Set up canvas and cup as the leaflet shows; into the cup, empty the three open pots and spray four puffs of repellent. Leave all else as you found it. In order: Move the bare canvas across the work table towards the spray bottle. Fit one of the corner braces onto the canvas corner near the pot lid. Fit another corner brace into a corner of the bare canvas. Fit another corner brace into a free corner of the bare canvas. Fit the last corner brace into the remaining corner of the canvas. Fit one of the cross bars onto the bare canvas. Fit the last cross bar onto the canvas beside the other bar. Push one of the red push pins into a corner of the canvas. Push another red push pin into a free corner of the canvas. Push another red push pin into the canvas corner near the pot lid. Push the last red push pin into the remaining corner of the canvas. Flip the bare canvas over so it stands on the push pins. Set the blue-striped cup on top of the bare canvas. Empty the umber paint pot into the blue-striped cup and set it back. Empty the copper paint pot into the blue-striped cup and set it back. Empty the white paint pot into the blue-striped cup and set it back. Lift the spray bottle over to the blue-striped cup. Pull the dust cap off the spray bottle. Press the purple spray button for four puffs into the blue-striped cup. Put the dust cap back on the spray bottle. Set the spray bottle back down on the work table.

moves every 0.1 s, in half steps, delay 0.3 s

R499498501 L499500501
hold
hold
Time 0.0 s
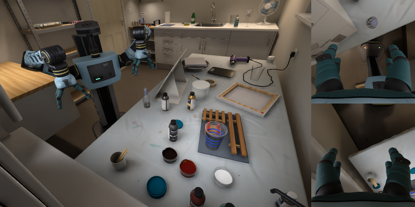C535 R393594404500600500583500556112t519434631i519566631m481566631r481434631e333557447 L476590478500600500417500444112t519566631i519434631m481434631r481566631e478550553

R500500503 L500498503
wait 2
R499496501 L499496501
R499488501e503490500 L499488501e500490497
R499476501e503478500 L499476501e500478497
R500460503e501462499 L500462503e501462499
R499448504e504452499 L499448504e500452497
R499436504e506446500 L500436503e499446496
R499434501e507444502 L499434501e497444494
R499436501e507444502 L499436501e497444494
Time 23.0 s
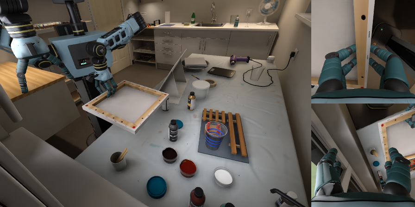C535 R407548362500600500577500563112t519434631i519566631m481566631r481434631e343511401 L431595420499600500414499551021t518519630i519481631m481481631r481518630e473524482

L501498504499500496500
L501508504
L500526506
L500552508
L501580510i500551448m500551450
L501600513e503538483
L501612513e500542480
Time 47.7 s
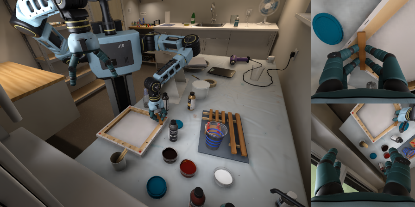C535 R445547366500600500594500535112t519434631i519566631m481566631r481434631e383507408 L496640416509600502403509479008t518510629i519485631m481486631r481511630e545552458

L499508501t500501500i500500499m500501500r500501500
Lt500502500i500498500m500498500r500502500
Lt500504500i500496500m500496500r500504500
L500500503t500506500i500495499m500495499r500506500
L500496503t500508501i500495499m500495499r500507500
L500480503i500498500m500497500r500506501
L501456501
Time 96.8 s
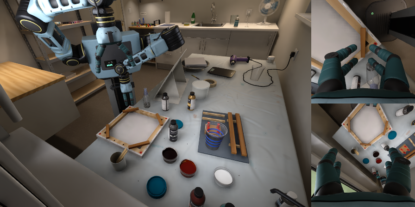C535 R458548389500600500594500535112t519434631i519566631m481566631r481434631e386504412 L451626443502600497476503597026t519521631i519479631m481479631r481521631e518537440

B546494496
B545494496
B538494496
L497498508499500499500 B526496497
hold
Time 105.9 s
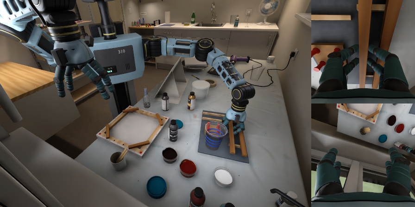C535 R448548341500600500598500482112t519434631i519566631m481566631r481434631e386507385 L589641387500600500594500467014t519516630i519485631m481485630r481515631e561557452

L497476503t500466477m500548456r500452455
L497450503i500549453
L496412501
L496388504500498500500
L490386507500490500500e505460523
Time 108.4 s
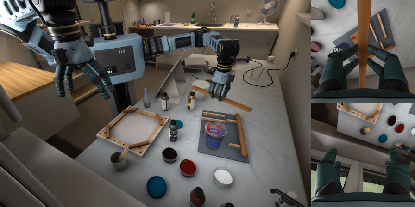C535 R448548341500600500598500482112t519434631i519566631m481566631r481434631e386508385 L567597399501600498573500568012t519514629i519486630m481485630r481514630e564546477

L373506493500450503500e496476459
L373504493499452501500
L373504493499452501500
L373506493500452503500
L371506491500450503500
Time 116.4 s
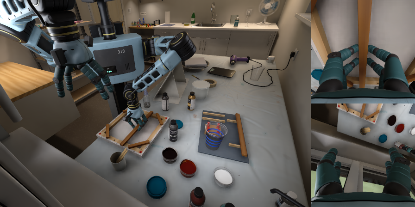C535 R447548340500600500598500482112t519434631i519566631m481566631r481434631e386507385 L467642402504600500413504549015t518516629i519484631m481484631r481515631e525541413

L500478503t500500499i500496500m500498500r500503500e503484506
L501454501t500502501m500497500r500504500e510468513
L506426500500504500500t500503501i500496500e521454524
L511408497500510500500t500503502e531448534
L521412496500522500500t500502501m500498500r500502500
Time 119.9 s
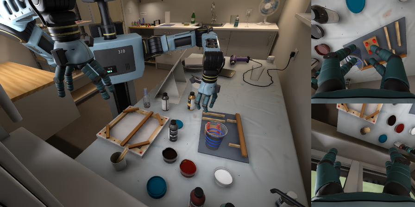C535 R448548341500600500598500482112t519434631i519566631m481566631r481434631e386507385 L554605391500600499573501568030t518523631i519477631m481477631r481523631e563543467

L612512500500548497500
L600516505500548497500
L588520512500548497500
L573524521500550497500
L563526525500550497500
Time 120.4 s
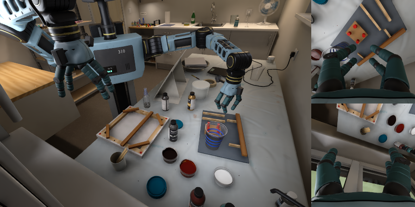C535 R448548341500600500598500482112t519434631i519566631m481566631r481434631e386507385 L579607390499600499592501539030t518523631i519477631m481477631r481523631e563544466

L555530530500550497500
L552532533500548497500
L549534536500548497500
L549532536500546497500
L543528533500544497500
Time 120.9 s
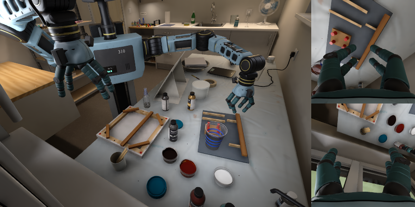C535 R448548341500600500598500482112t519434631i519566631m481566631r481434631e386507385 L594613394499600500600501505030t518523631i519477631m481477631r481523631e563547464

L538526527501538499500
L528520523500530500500e499504493
L518514516500522500500
L510506510
hold
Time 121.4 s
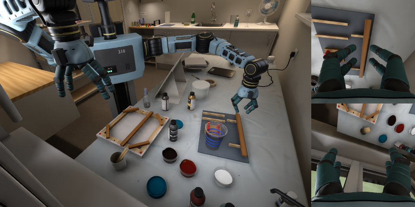C535 R448548341500600500598500482112t519434631i519566631m481566631r481434631e386507385 L603620401500600500597500474030t518523631i519477631m481477631r481523631e564550465

L500498503
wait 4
L496496501
L493496501
hold
hold
hold
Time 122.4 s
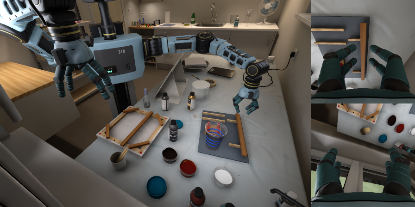C535 R448548341500600500598500482112t519434631i519566631m481566631r481434631e386507385 L606621402500600500594500467030t518523631i519477631m481477631r481523631e564550465

L492510483
L485522464
L477542436
L471554416
L470562412
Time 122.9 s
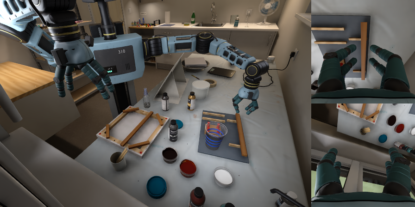C535 R448548341500600500598500482112t519434631i519566631m481566631r481434631e386507385 L605622401500600500594500467030t518523631i519477631m481477631r481523631e564550465

L473562423
L479554450
L488544476
L493534493
L497526500
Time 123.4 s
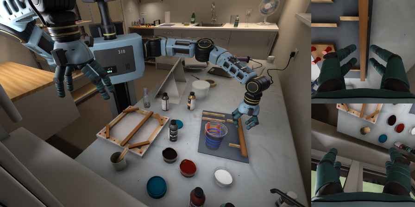C535 R448548340500600500598500482112t519434631i519566631m481566631r481434631e386507385 L600634385499600501594501467030t518523631i519477631m481477631r481523631e559556448

L497520500
L497514500
hold
hold
hold
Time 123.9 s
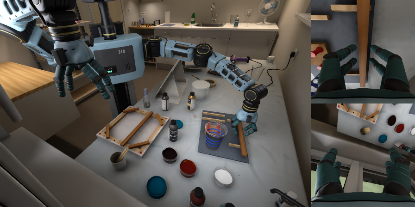C535 R448548341500600500598500482112t519434631i519566631m481566631r481434631e386507385 L599641383500600500594500467030t518523631i519477631m481477631r481523631e557561442

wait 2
Lt500496500i500504500m500504500r500496500
hold
Lt500496500i500504500m500504500
Lt500496500i500504500m500504500r500496500
Lt500496500i500504500m500504500r500496500
Lt500496500i500504500m500504500
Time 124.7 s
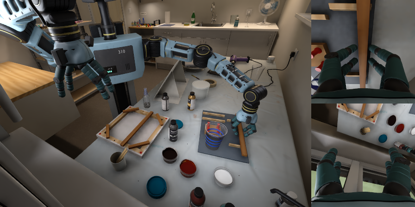C535 R448548341500600500598500482112t519434631i519566631m481566631r481434631e386507385 L599642383500600500594500467024t518520631i519480631m481480631r481520631e556562442

Lt500498500i500504500m500504500r500496500
Lt501500500i500501500m500501500r500499500
Lt500485494i500523490m500523490r500478490
Lt500471483i500541471m500541472r500459472
Lt500463474i500549454m500549455r500451455
hold
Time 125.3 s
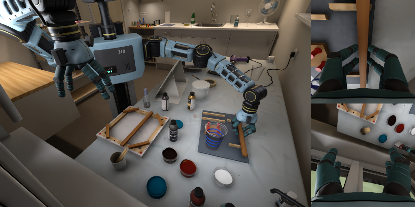C535 R448548341500600500598500482112t519434631i519566631m481566631r481434631e386507385 L599641383500600500594500467018t518517631i519483631m481483631r481517631e556562442

Lt500466476m500548455
Lr500453457
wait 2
L497474503
L497448503e507470510
L496412504e514450520
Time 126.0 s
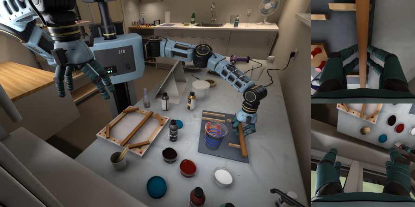C535 R448548341500600500598500482112t519434631i519566631m481566631r481434631e386507385 L599642383500600500594500467012t518514629i519485631m481485631r481514630e556562442

L491388506500498500500e514440523
L480388514500488500500
L469402522500478500500
L457426531500466500500
L453442535500458500500
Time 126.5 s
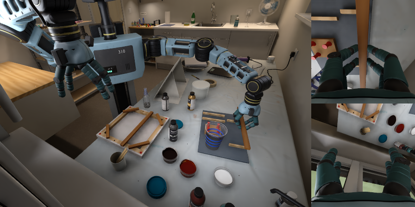C535 R448548341500600500598500482112t519434631i519566631m481566631r481434631e386507385 L599628383500600500595500467012t518514629i519485631m481485631r481514630e558555446

L447454538501452501500
L444462540500450503500
L443466542500450503500
L443468542499450501500
L442466540501450501500
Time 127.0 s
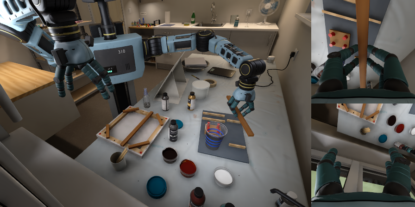C535 R448548341500600500598500482112t519434631i519566631m481566631r481434631e386507385 L589613390500600499600500497012t518514629i519485631m481485631r481514630e563546462

L442466540501450501500
L443466542501450501500
L441466543499450501500
L440468542499450501500
L440470539500450503500
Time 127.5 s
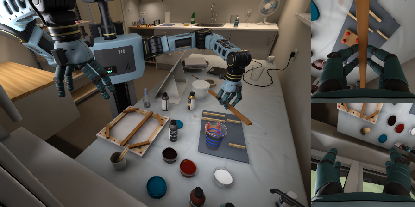C535 R448548341500600500598500482112t519434631i519566631m481566631r481434631e386507385 L579607397500600499596500528012t518514629i519485631m481485631r481514630e564546472

L437474530501450501500
L432480525501450501500
L425486512501450501500
L419490503500450503500
L412498493500450503500t500467478i500548454m500548454
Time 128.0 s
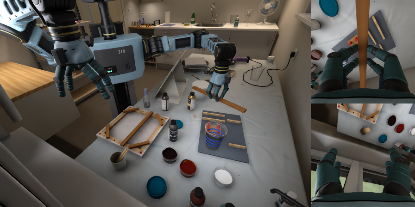C535 R448548341500600500598500482112t519434631i519566631m481566631r481434631e386507385 L567601405501600498580500560012t518514629i519485631m481485631r481514630e564550482

L408502486499450501500
L404506482499450501500
L404508479499450501500
L404508479500450503500
L403508478500450503500e498468443
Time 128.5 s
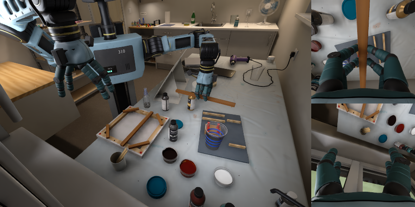C535 R448548341500600500598500482112t519434631i519566631m481566631r481434631e386507385 L551600405501600498554501584012t518514629i519485631m481485630r481514630e564549482

L403508478499450501500
L403508478499450501500
L403508478499450501500
L403510478499450501500
L401510476499450501500e478472418
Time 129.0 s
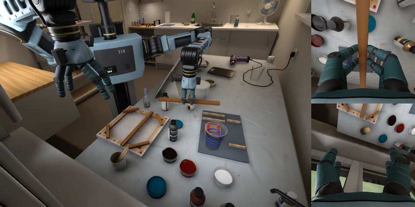C535 R448548341500600500598500482112t519434631i519566631m481566631r481434631e386507385 L531602400502600498521501598012t518514629i519485631m481485630r481514630e564544471

L403510478499450501500e473468418
L403510478499450501500e467468418
L403512478497450503500
L400514480497450503500
L397520483497450503500
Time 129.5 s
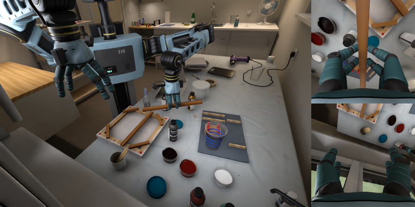C535 R448548340500600500598500482112t519434631i519566631m481566631r481434631e386507385 L510605395502600498482502598012t518514629i519485631m481485630r481514630e558536452

L388528486499450501500
L380538486499452501500e429494402
L373546490500452503500e415498399
L369550491497450503500
L369552494497450503500
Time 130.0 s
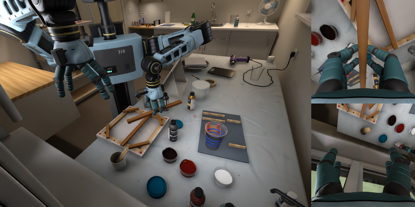C535 R448548341500600500598500482112t519434631i519566631m481566631r481434631e386507385 L491608392503600498452503587012t518514629i519485631m481485630r481514630e551533438

L373552496497452503500
L383548497499456504500
L397542497500460503500e412524447
L419532498499470501500
L441522499499478501500
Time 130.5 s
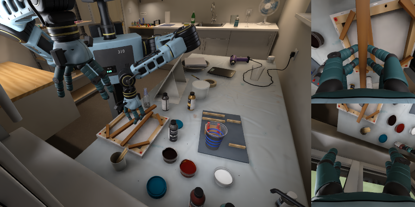C535 R447548340500600500598500482112t519434631i519566631m481566631r481434631e386507385 L465619390503600499425503565012t518514629i519485631m481485630r481514630e531534418

L465512501
L482506501497494503500
Lt500467479i500548453m500548453
hold
hold
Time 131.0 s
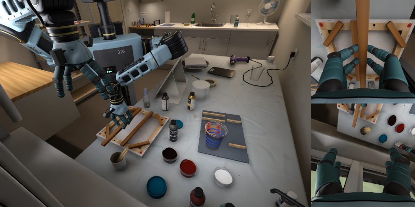C535 R447548340500600500598500482112t519434631i519566631m481566631r481434631e386507385 L451625390503600499414503550012t518514629i519485631m481485630r481514630e516538410

L501498501
hold
L504506518
L508522551
L512536581501502499500
L514544598
L513540594503502500500
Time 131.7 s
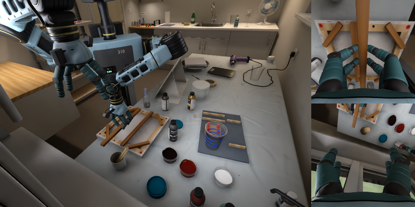C535 R447548340500600500598500482112t519434631i519566631m481566631r481434631e386507385 L451625391502600498414503550012t518514629i519485630m481485630r481514630e517538411

L510532576e503502500
L506524550
L504524527
L501524510
L501524504
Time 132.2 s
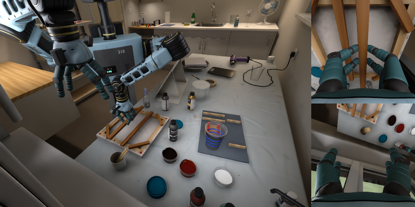C535 R447548340500600500598500482112t519434631i519566631m481566631r481434631e386507385 L454633407502600499414503551012t518514629i519485630m481485630r481514630e518540411

L500520503
L500518503
L499518501
L500518503
L500516503
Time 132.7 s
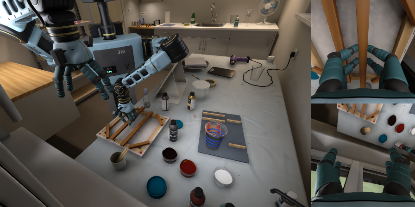C535 R447548340500600500598500482112t519434631i519566631m481566631r481434631e386507385 L454638410503600500414502551012t518514629i519485630m481485630r481514630e517542410

hold
Lt500466475i500548455m500548455
hold
hold
hold
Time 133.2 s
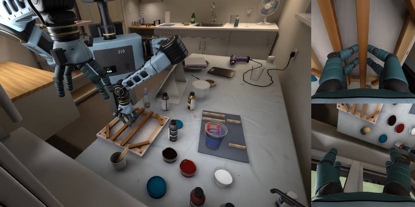C535 R447548341500600500598500482112t519434631i519566631m481566631r481434631e386507385 L454640410503600499414503551012t518514629i519485630m481486630r481514630e516543409

L501510501
L500508503
L501504504
L501504501
L500500500
hold
L499500501
L497498503
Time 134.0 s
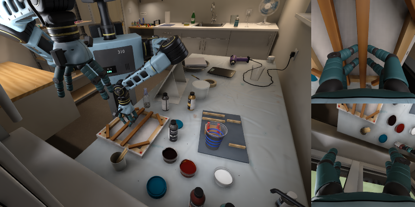C535 R447548340500600500598500482112t519434631i519566631m481566631r481434631e387508385 L454640410503600500414503551012t518514629i519485630m481485630r481514630e516543409

hold
L497502503
hold
L500506503
hold
hold
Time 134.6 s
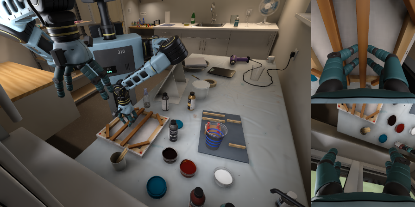C535 R447548340500600500598500482112t519434631i519566631m481566631r481434631e386508385 L454639410503600500414503551012t518514629i519485630m481485630r481514630e516543409

L501504501
L504502504
L504500504
hold
L504498504
L506498503
L503500503
L501504501
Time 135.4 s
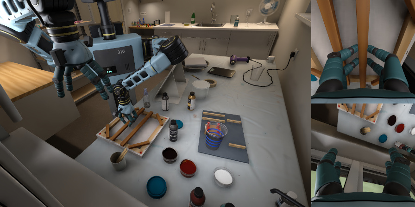C535 R447548340500600500598500482112t519434631i519566631m481566631r481434631e386508385 L454639410503600500414502551012t518514629i519485630m481485630r481514630e517543409

L499506501
L500506503
L500506503
L501504501
L501506501
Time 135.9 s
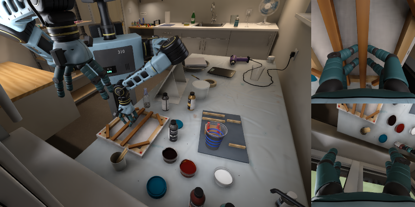C535 R447548340500600500598500482112t519434631i519566631m481566631r481434631e386507385 L454640410503600500414502551012t518514629i519485630m481485630r481514630e517543409

L501506501
L501508501
L501510501500500503500
L501512501
L501514501
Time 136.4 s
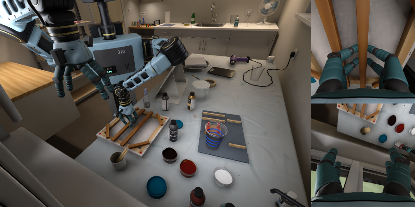C535 R447548340500600500598500482112t519434631i519566631m481566631r481434631e386507385 L454641410503600499414502551012t518514629i519485630m481485630r481514630e517544409

L500514503500500500500
L500514503500500497500
L500510503501500496500
L501508501501498496500
L501508501500498494500
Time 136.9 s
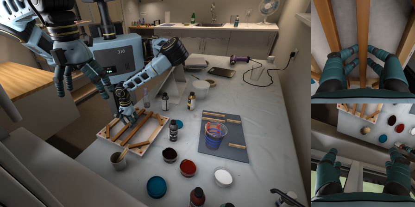C535 R447548341500600500598500482112t519434631i519566631m481566631r481434631e386507385 L454642410502600499414502551012t518514629i519485630m481485630r481514630e517545409

hold
L501500501500500500500
hold
L501500501
hold
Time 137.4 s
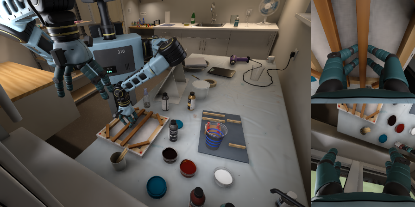C535 R447548341500600500598500482112t519434631i519566631m481566631r481434631e386508385 L454642410506600499414505551012t518514629i519485630m481485630r481514630e515545409

hold
R500500503 L500496503
L500492503
L500490503
L499488501
L500490500
hold
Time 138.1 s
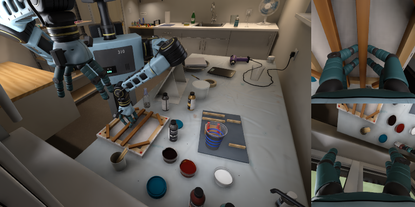C535 R447548340500600500598500482112t519434631i519566631m481566631r481434631e386508385 L454642410505600500414504551012t518514629i519485630m481485630r481514630e516544409

hold
L500496503
hold
hold
hold
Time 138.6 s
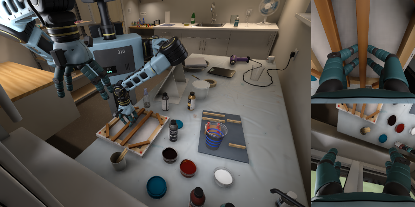C535 R447548340500600500598500482112t519434631i519566631m481566631r481434631e386508385 L454640410504600500414504551012t518514629i519485630m481485630r481514630e516544409

Lt500466477
L501500501t500481491i500530483m500530483r500471483
L501506501t500500499i500499500m500499500r500499500
L501508501t500502500i500498500m500498500r500502500
Lt500504500i500496500m500497500r500504500
Lt500503500m500498499r500504499
hold
L500488503t500501500
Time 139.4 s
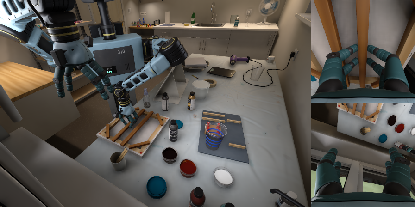C535 R447548340500600500598500482112t519434631i519566631m481566631r481434631e386508385 L455642410505600500414504551019t518516629i519482631m481482631r481517630e516545409

L500468503t500502501i500497500m500497500r500503501
L503440500500502500500t500503501r500503501
L513416496500506500500t500504501m500497500
L526410492501516501500t500503501m500498501r500502501e549444533
L543422486501528501500i500499500e558454539
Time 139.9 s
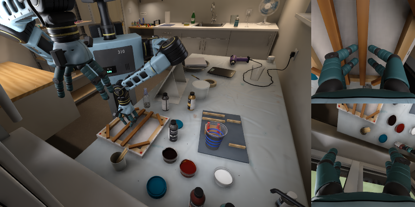C535 R447548340500600500598500482112t519434631i519566631m481566631r481434631e386508385 L455639410505600500414504551024t518519629i519479631m481480630r481520630e516544409

L555440482501538501500
L564454480501546501500r500501500
L568460475501548501500
L568462475503548500500
L570464474503548500500
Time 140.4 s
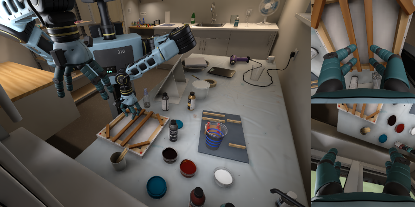C535 R447548340500600500598500482112t519434631i519566631m481566631r481434631e386508385 L462623407503600499423503564029t518523631i519477631m481477631r481523631e526534415

L568464475503548500500
L571464475501548501500
L571462475501548501500
L571462475500548500500
L568464475501548499500e535496547
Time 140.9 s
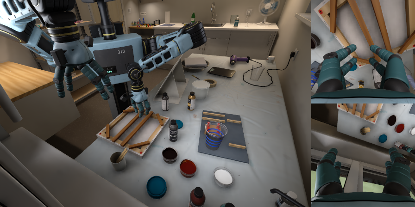C535 R447548340500600500598500482112t519434631i519566631m481566631r481434631e386507385 L477615401502600500453501588029t518523631i519477631m481477631r481523631e542533428

L568464475501548499500
L570466477503548500500
L571468481501548501500
L572472485501548501500
L575478491501548501500
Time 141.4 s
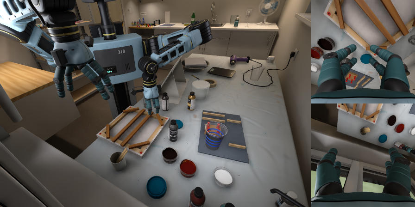C535 R448548340500600500598500482112t519434631i519566631m481566631r481434631e386508385 L491608396501600500482500598029t518523631i519477631m481477631r481523631e550533437

L575482497501548501500
L576486501503548500500
L578490505501548501500
L579494509501548501500e519514548
L579496512501548501500
